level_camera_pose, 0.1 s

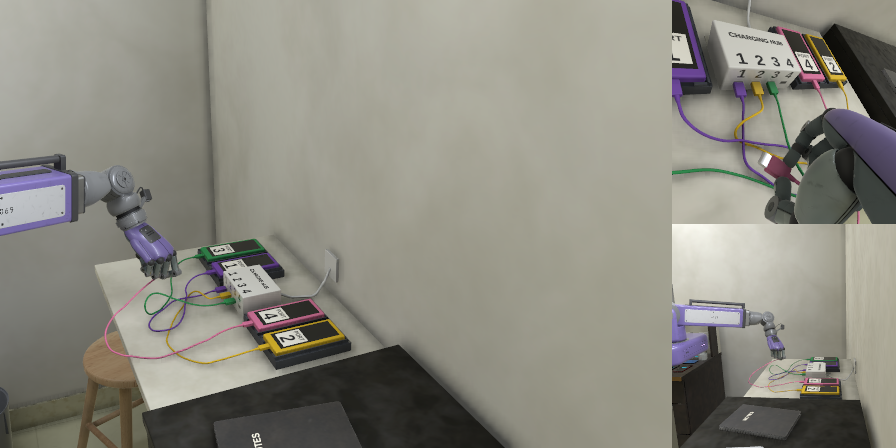R -369 713 1323, -12 99 8, 89 15 -43, 0, tips 17 35 104, 20 61 102, 7 33 70, -8 28 64, -17 31 57. Base. Camera 781, 1 39 92, 100 -3 0
R408678581488599508589515457000t500500500i500500500m500500500r500500500l500500500 B500500500

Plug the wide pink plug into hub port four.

R412679574490599510582514444000t502512493i501490495r500500499l501500501
